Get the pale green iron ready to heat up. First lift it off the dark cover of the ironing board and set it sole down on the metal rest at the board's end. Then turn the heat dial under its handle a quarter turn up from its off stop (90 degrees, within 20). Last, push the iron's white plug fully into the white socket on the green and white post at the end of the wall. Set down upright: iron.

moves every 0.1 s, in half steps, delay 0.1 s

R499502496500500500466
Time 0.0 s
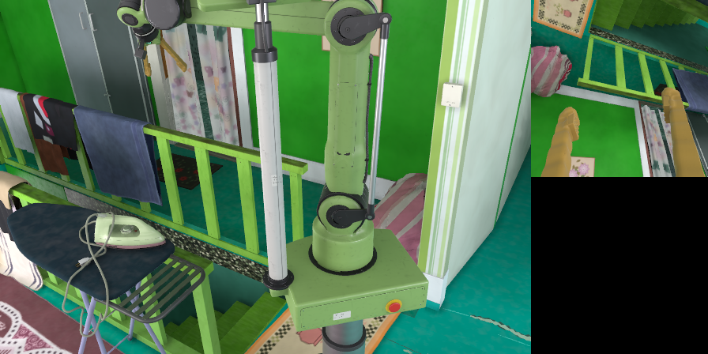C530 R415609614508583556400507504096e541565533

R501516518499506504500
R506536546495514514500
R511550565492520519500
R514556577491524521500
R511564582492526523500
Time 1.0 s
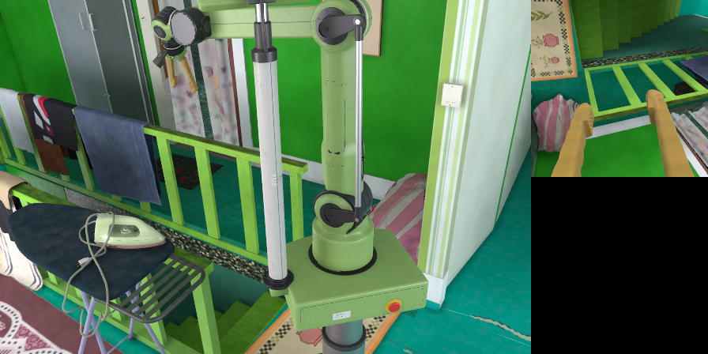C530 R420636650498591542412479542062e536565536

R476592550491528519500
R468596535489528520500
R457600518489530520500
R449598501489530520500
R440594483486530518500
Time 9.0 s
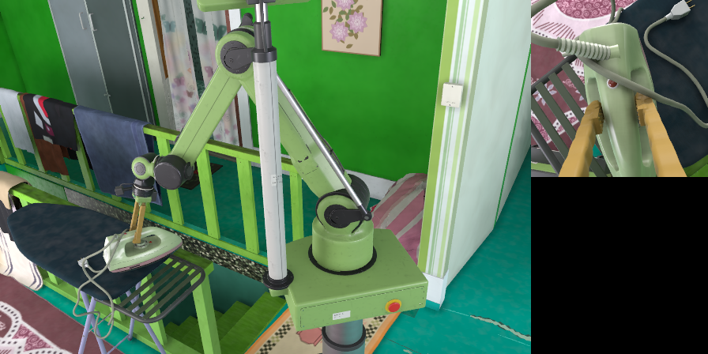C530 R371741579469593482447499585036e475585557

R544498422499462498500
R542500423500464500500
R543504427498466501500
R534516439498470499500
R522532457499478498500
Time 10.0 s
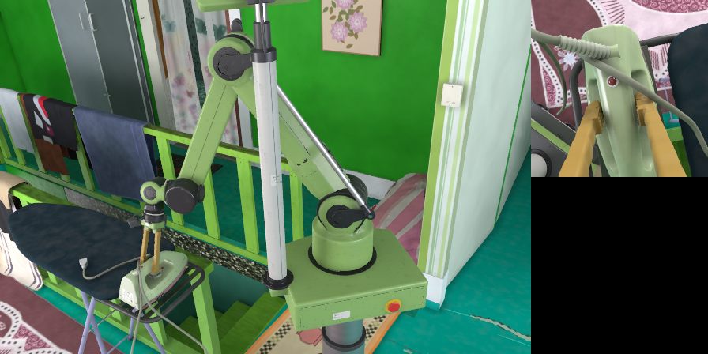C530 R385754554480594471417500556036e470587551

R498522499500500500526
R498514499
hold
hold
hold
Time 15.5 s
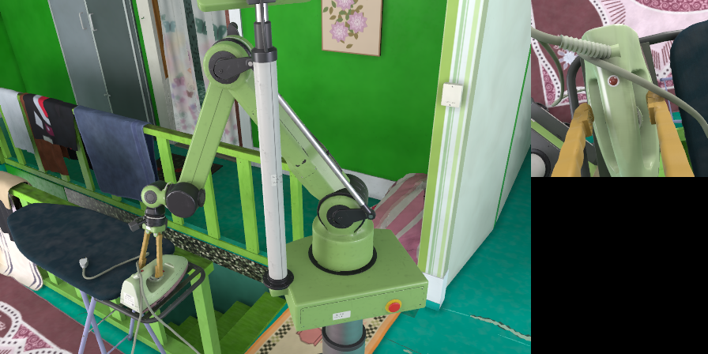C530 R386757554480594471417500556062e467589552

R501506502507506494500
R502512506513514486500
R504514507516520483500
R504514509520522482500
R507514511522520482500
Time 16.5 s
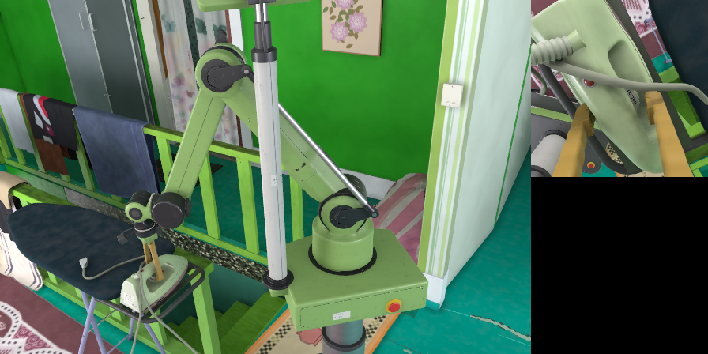C530 R388762559499600500440500580059e462592545

R498512499500510500500
hold
hold
R499504498499500498477
hold
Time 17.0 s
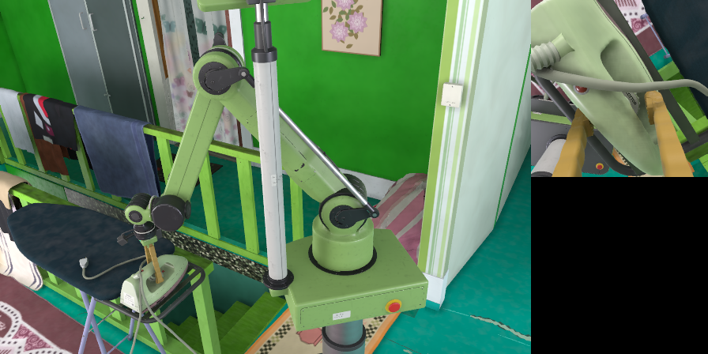C530 R388764559500600500446500584059e460594545

hold
hold
hold
hold
hold
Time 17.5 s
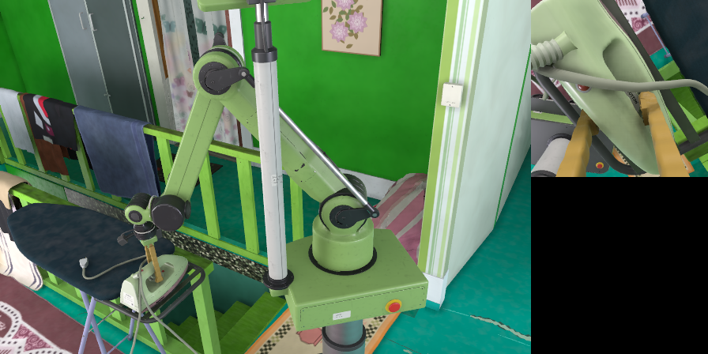C530 R388764559500600500445500584046e460594545

hold
R498506499500500500500
R498510499500492500500
R498514499500482500493
R498516499501464498500
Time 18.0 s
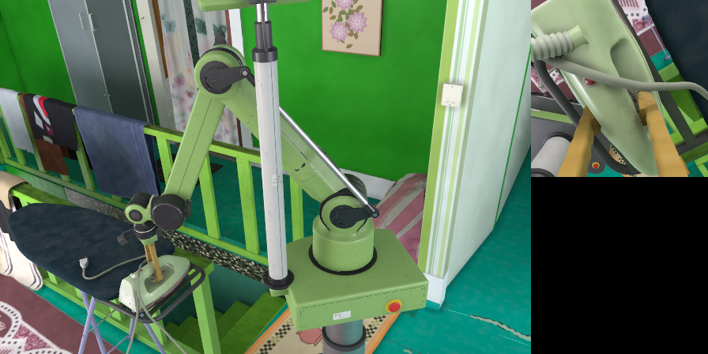C530 R388763559499600500441500581040e461593545

R496518499501446498500
R496518499500440500500
R496518499500440500500
R496518499502440499500
R496518499502442499522
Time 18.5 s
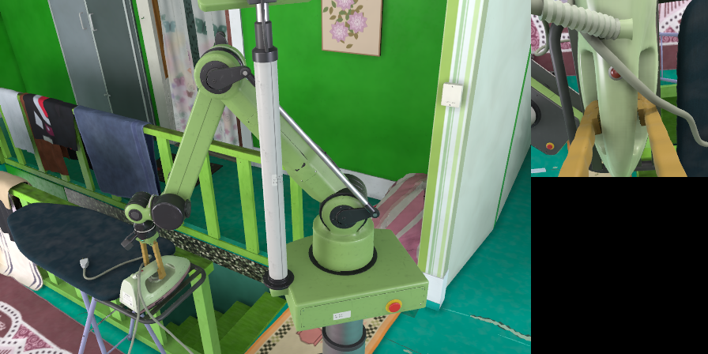C530 R388763559500600500409500542038e461593545

R498516499500462500500
hold
hold
hold
hold
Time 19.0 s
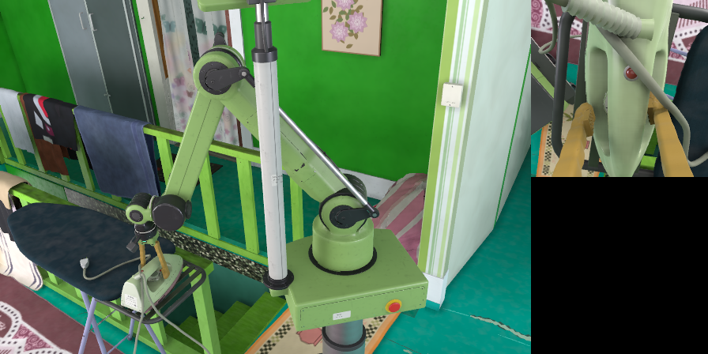C530 R388764559499600500402499521060e460593545

R499508496501502498500
R499504496501516498500
R499502496499532498500
R499502498499556498500
R499504498499574498500
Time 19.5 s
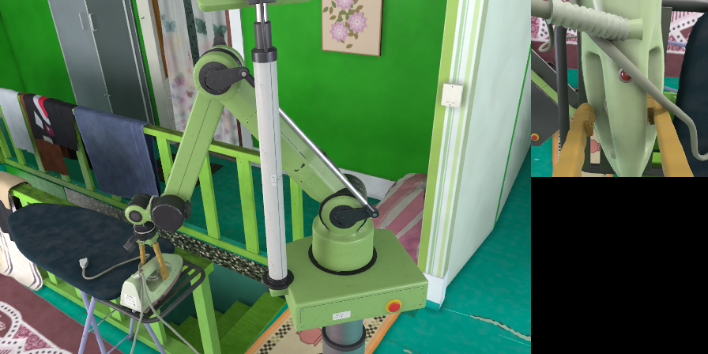C530 R388764559499600500406499533060e460593545

R499506498499582498500
R499506498500578500500
R498506499500550500500
R499504498499518498500
hold
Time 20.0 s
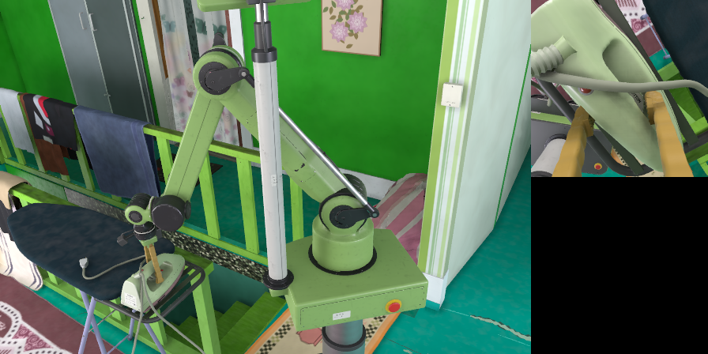C530 R388764559500600500445500584060e460593545

R499504498500500500476
hold
hold
hold
hold
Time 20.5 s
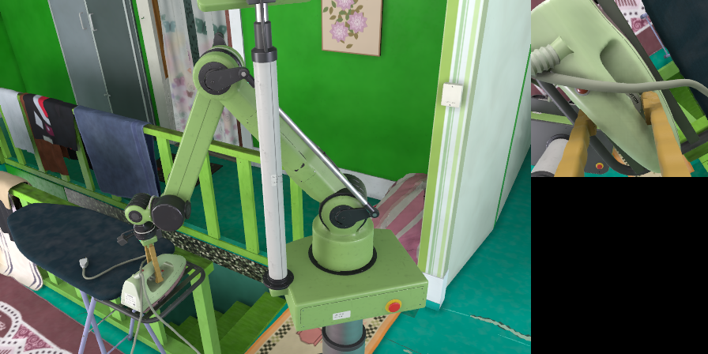C530 R388764559500600500446500584052e460594545

hold
hold
hold
R498506499499500498500
R498510499499492498500
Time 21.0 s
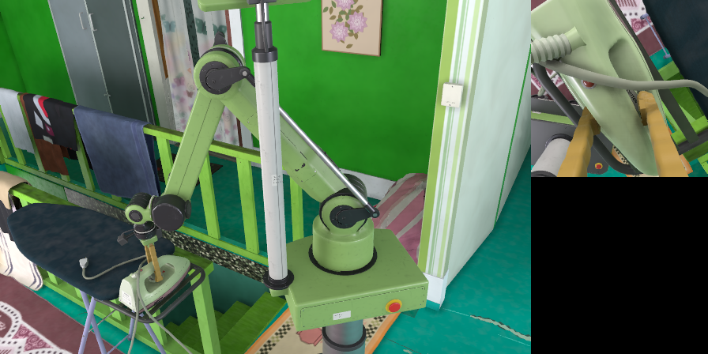C530 R388763559499600500445500583042e460593545

R498514499499482498500
R498516499499464498500
R496518501499448498500
R496518501500440500500
R496518499500440500500
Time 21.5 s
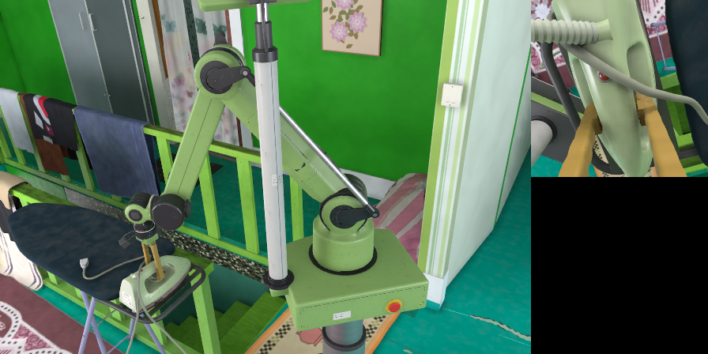C530 R389763559500600500421500561038e461593545

R496518499502440499500
R494518500502442499521
R498514499502462499500
hold
hold
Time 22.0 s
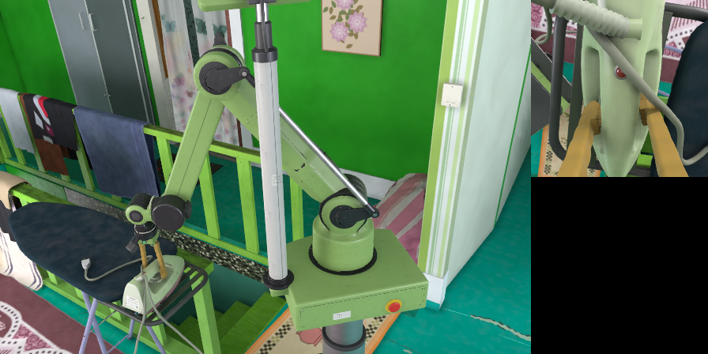C530 R389764559499600500402499522046e460593545

hold
hold
hold
hold
hold
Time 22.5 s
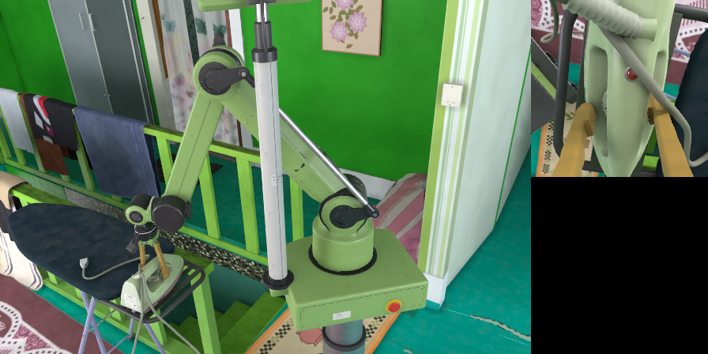C530 R388764559499600500402499521059e460594545

hold
hold
hold
hold
hold
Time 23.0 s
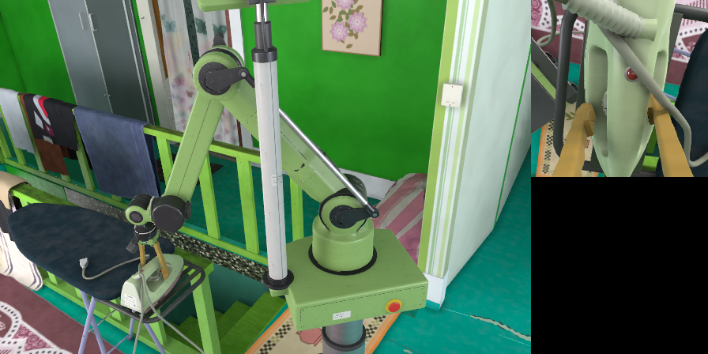C530 R388764559499600500402499521059e460594545

hold
hold
hold
hold
hold
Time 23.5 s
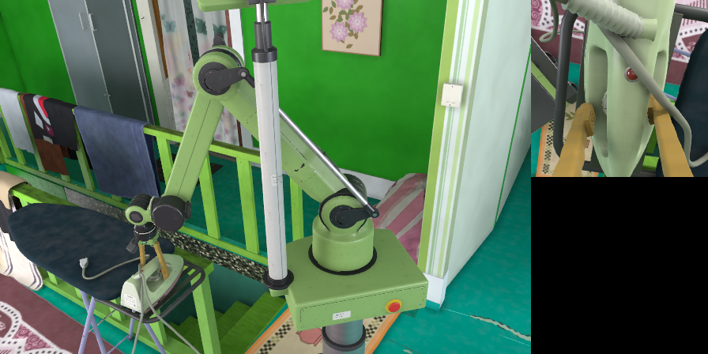C530 R388764559499600500402499521059e460594545

hold
hold
hold
hold
hold
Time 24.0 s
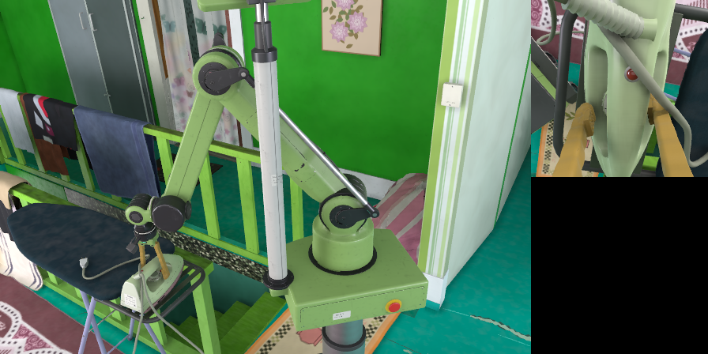C530 R388764559499600500402499521059e460594545

hold
hold
hold
hold
hold
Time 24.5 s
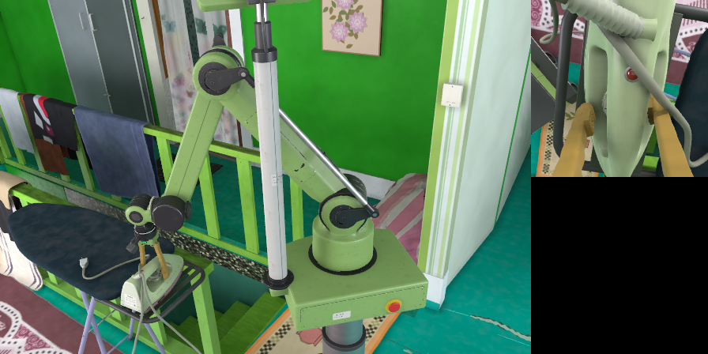C530 R388764559499600500402499521059e460594545

hold
hold
hold
hold
hold
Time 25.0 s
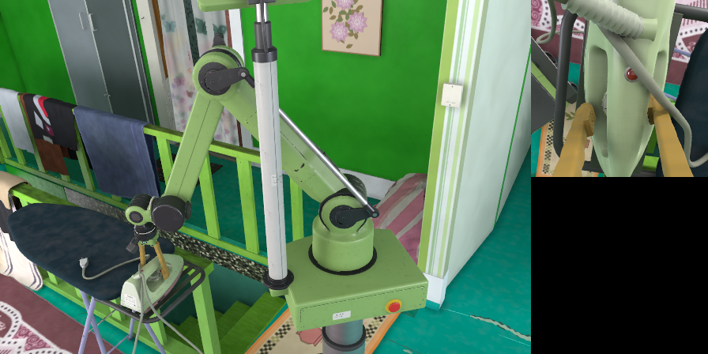C530 R388764559499600500402499521059e460594545

hold
hold
hold
hold
hold
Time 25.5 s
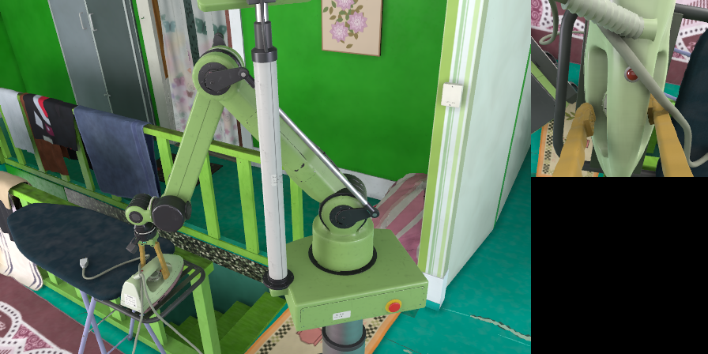C530 R388764559499600500402499521059e460594545

hold
hold
hold
hold
hold
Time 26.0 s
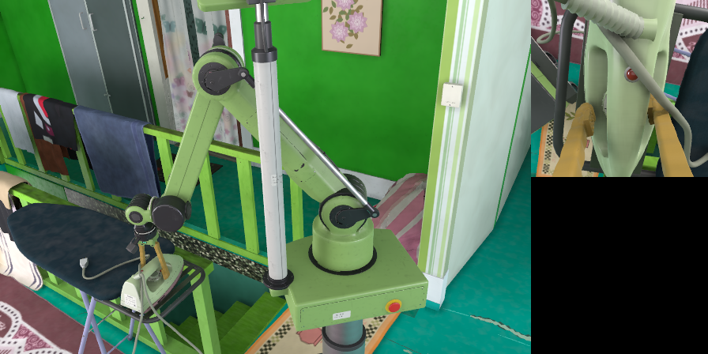C530 R388764559499600500402499521059e460594545

R494508502499516498500
R491508504499534498500
R491508504500550500500
R496506499500564500500
R499504498500570500500
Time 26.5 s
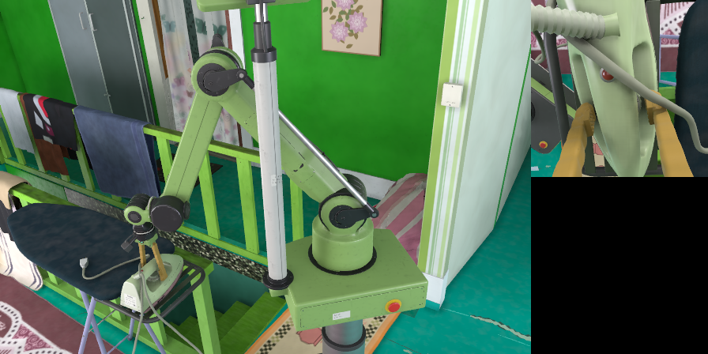C530 R387765560499600500413499549059e459594545

R498504499499564498500
R498504499499538498500
R498504499500514500500
hold
R498504499502500499477
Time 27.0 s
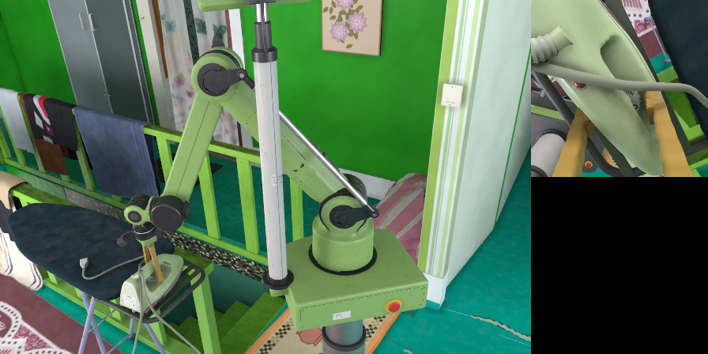C530 R387765560500600500438500578059e459595545

hold
hold
hold
hold
hold
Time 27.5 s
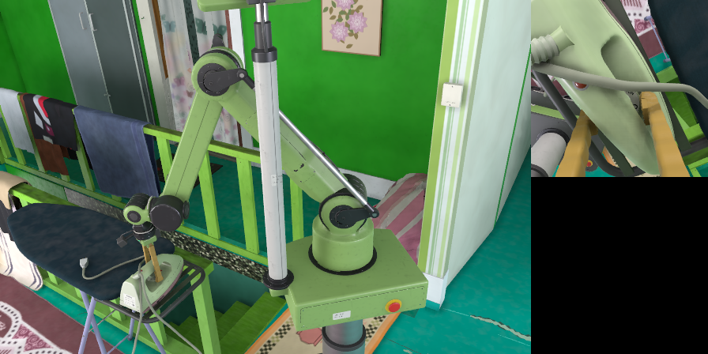C530 R387765560500600500437500578048e459594545

hold
hold
R498506499500498500500
R498508499500490500500
R498510499500478500500
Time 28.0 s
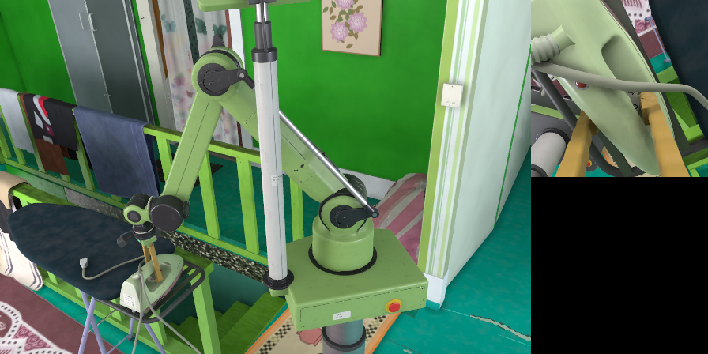C530 R387765560500600500436500577047e459594545

R497512497500460500500
R499512496502446499500
R497512497502440499500
R498510499500438500500
R498510499500436500500
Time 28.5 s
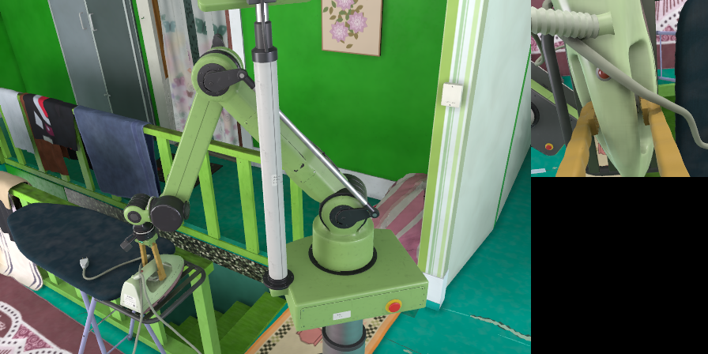C530 R387765560500600500410500543047e459595545

R499510496500440500512
R499510498500464500500
hold
hold
R499508498500498500500
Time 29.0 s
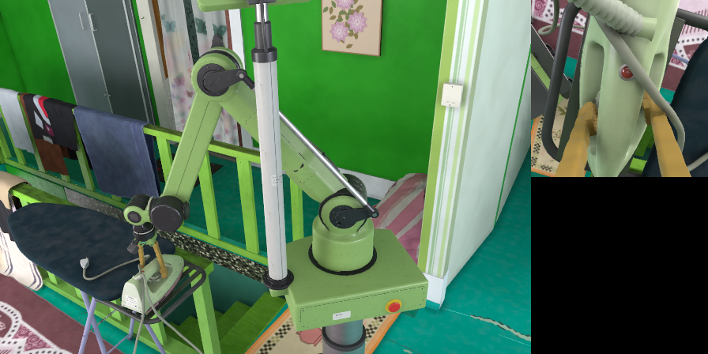C530 R387765560500600500401500511056e459595545

hold
hold
hold
hold
hold
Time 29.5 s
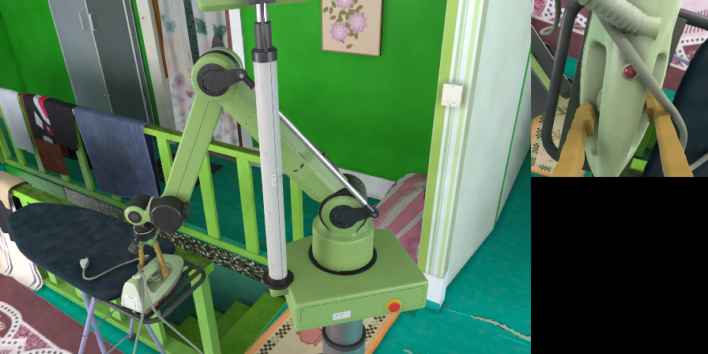C530 R387765560500600500401500510060e459595545

hold
hold
hold
hold
hold
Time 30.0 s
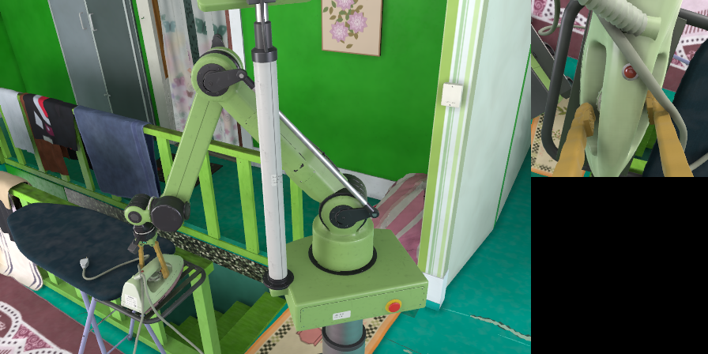C530 R387765560500600500401500510060e459595545

R498504494500516500500
R500502492500534500500
R500504492499550498500
R499504496499560498500
R498504499499542498500
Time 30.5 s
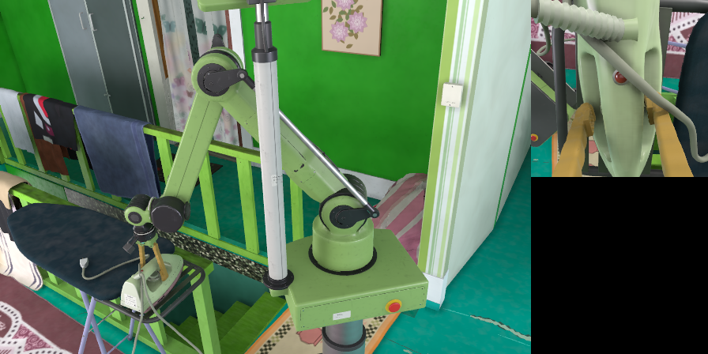C530 R387765559499600500406500533059e459594545

R498504501500516500500
R498504499502504499477
hold
hold
hold
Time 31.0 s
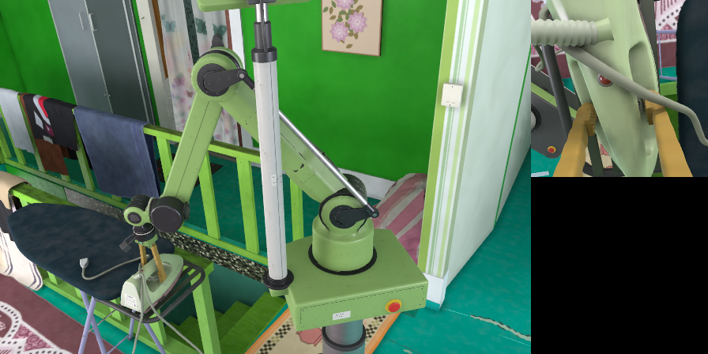C530 R387765559500600501414499551053e459594545

hold
hold
hold
hold
R499508498501498502500
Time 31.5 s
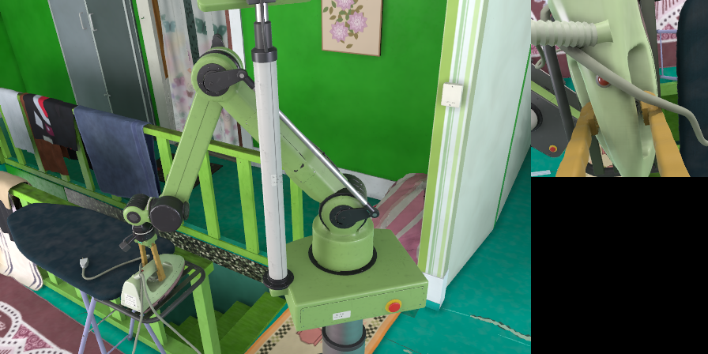C530 R387765559501600500414500551047e459594545

R499510498501488502500
R499510498500478500500
R498510499500466500500
R498512499502458499500
R498512499502460499500
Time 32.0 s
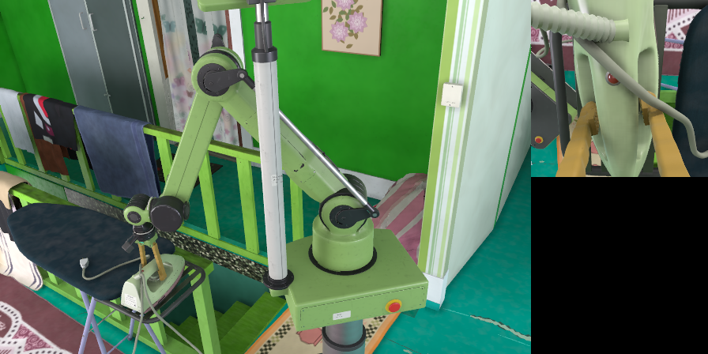C530 R387765559500600500407500537047e459594545

R498510499500466500500
R498510499500480500500
R498512499501490502512
hold
hold
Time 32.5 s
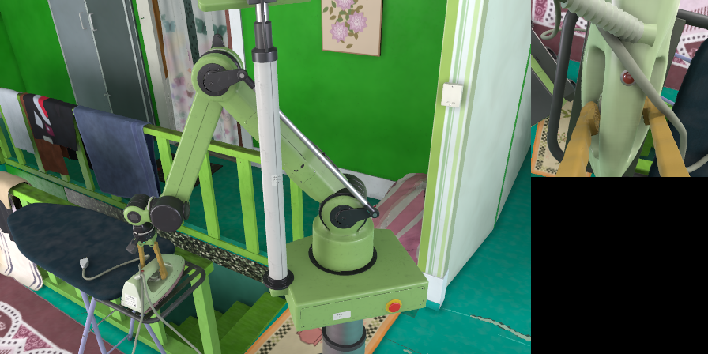C530 R388765559500600499401501514047e459595545

hold
hold
hold
R499508498
hold
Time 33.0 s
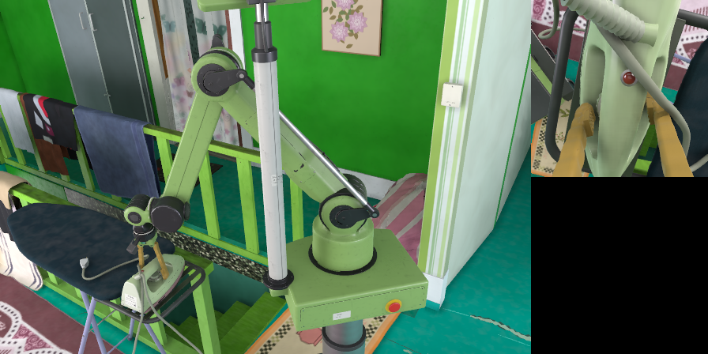C530 R387765559500600500401500514060e459595545

hold
hold
hold
hold
hold
